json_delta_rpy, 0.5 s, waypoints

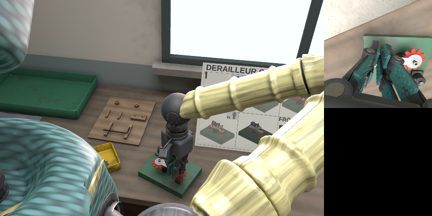R 527 -181 97, 0 0 -100, 64 77 -1, 6. Camera -182 -251 897, 77 12 -62, 15 -99 -1

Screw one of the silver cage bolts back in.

{"arm": {"position": {"x": 2.1, "y": 2.6, "z": 0.7}, "rotation": {"roll": 0.1, "pitch": 0.0, "yaw": -15.4}, "grip": 0.00}}
